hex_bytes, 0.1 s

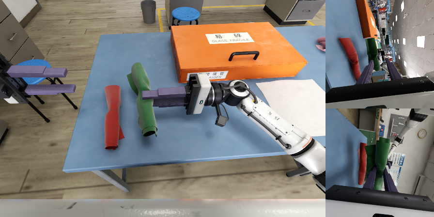R -45 338 270, -100 0 -9, 0 -100 0, 26. L -255 285 288, 99 9 9, 9 -100 1, 46. Base. Head 0 55. Camera 453, 0 82 57, 100 0 0

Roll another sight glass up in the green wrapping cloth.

800800800800800800DC1800800800800800800A38800800800800800
